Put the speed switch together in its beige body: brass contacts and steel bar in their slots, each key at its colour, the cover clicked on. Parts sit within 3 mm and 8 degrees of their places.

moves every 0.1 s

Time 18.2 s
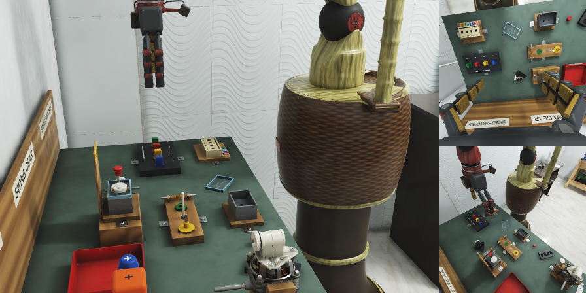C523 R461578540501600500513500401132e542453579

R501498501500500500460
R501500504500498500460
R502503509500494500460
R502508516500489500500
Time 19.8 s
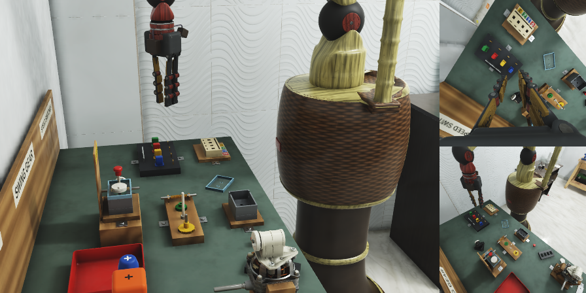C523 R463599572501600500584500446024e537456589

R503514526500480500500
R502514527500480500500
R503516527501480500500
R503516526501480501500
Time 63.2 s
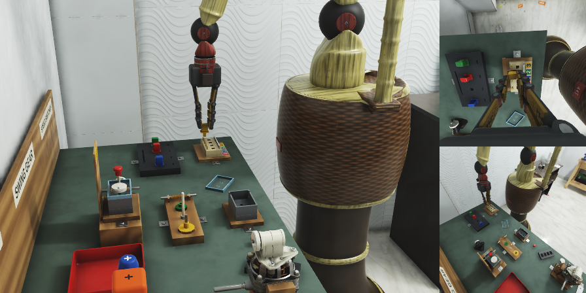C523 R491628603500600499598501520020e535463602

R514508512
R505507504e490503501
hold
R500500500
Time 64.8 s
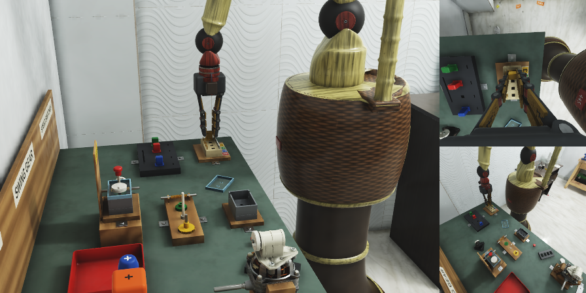C523 R493635605500600500598500520020e530467604

hold
hold
R501499501
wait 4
R501499500500500500510
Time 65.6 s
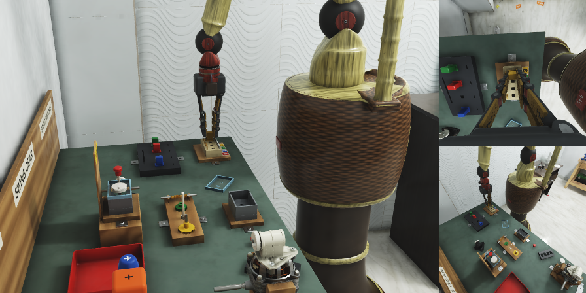C523 R493635605500600500598500520020e529468604

hold
hold
hold
hold
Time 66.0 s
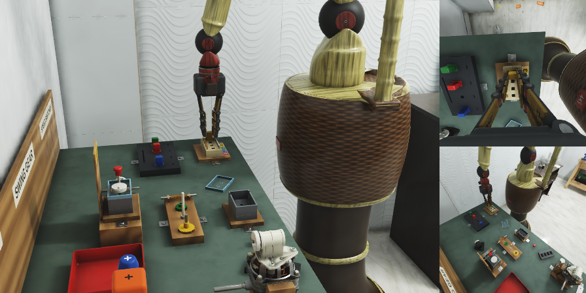C523 R493635605500600500598500520022e529468604

R500498501
R500498501
hold
hold
R501491500
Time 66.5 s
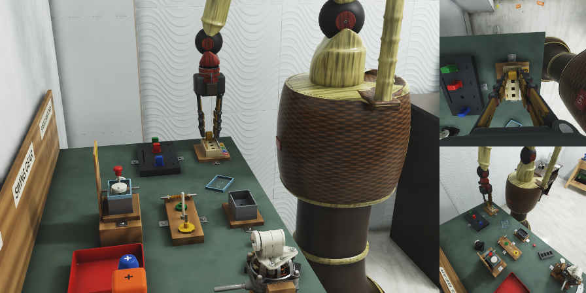C523 R493635605500600500598500520030e529468604

R500484500
R493479500
R484482499
R468487497
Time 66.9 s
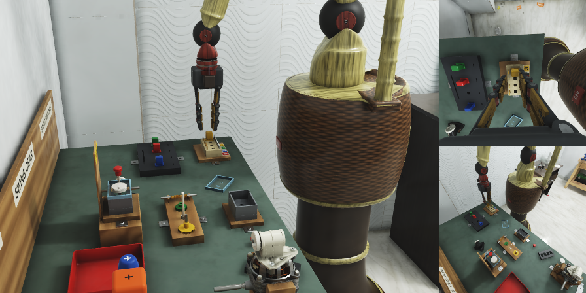C523 R490629605500600500598500520030e533464604

R457495496
R450499496
R450499496
R451498495500500501500
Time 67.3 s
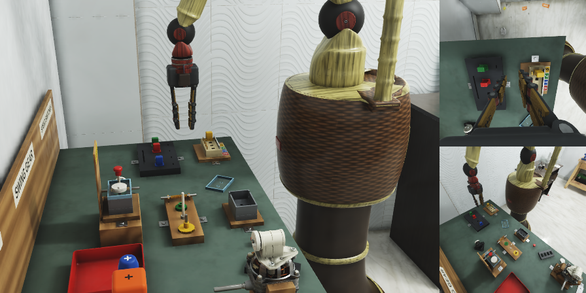C523 R471628603501600500598499520030e524468603

R452499495
R457507496
R465516497
R479522499
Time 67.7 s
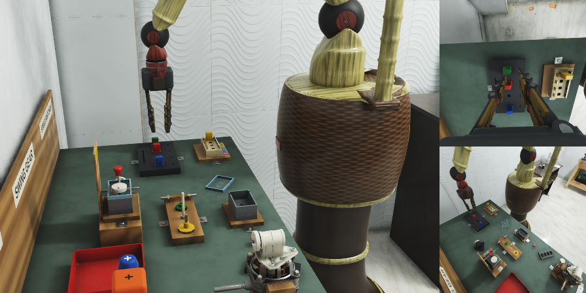C523 R453631601501600500598499520030e514476602

R491521500
R500516500
R502509500
hold
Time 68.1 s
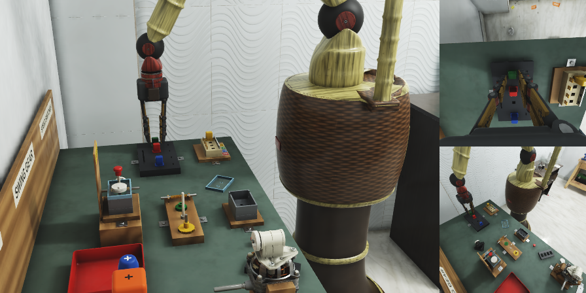C523 R450639601500600500598500520030e509482602

hold
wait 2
R501499500500500500470
hold
hold
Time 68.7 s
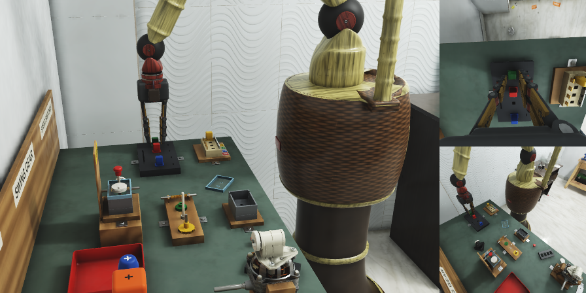C523 R450639601500600500598500520030e509482601

hold
hold
hold
hold
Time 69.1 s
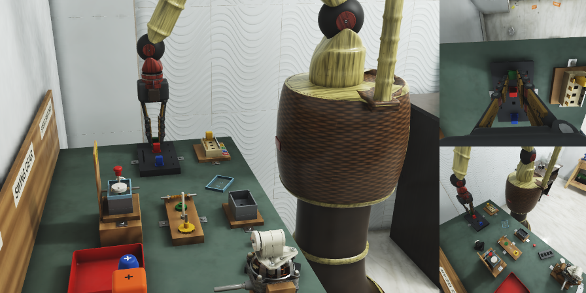C523 R450639601500600500598500520020e509482601

hold
hold
hold
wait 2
R501490501
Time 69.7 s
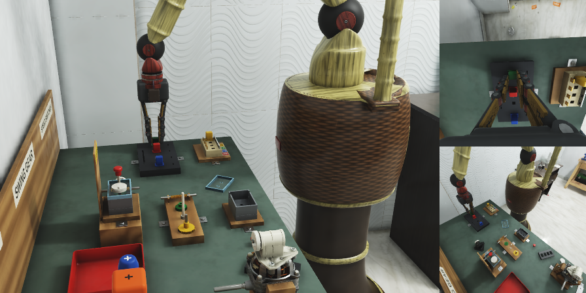C523 R450639601500600500598500520020e509482601

R502480501
R508471500
R518469500
R535475499
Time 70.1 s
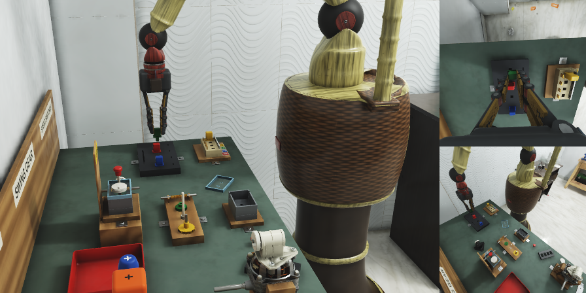C523 R453630601500600500598500520020e515474601

R549485498
R558495498
R559498498
R558500498
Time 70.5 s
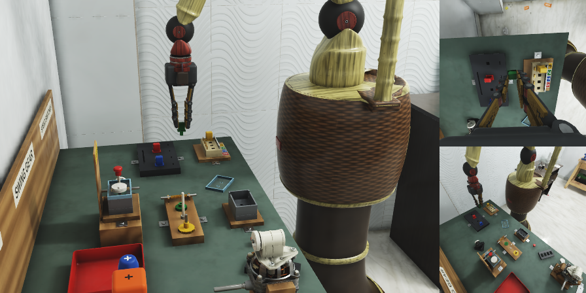C523 R475626600499600500598501520020e528466601

R555501498
R545506499
R531509500
R516510500
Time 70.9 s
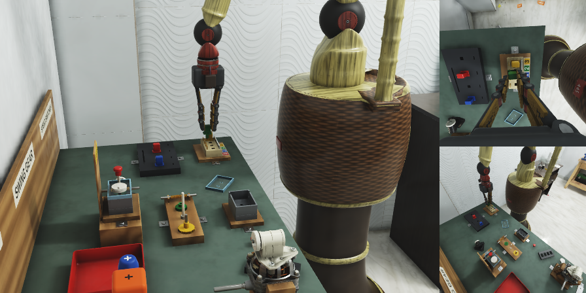C523 R493629599500600500598500520020e535463600

R505507501
R501503501
hold
hold
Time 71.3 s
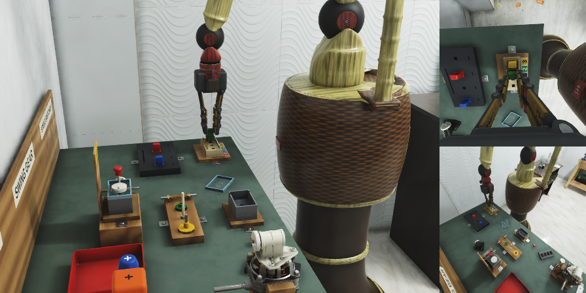C523 R494631599500600500598500520020e534464600

hold
hold
R500500500
R500502500
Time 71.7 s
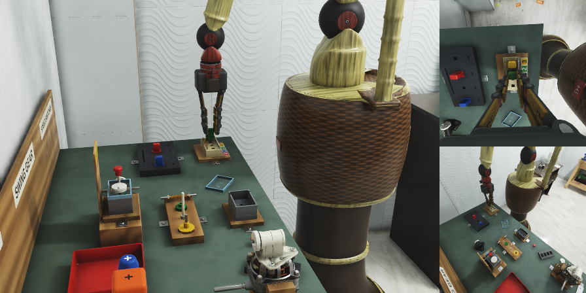C523 R494631599500600500598500520020e534464600

R501504501
R501505501
R501505501
R501505500
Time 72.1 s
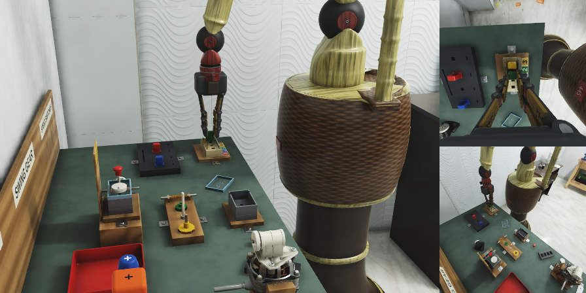C523 R494633599500600500598500520020e532466600

R501504500
R501504501
R500503501
hold
